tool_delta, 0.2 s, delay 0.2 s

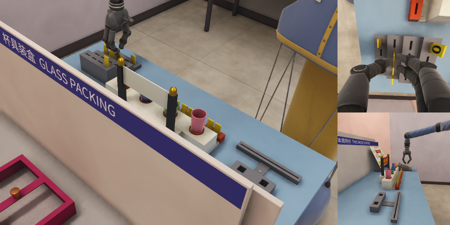R -173 828 1381, 0 100 -1, -66 0 -75, 13, tips 0 -18 177, 15 17 178, -15 17 178. Base. Camera 942, 4 65 76, 100 -6 0

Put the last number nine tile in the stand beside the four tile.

R499500518499500499500t500500500i500499500m500500500 B500500500
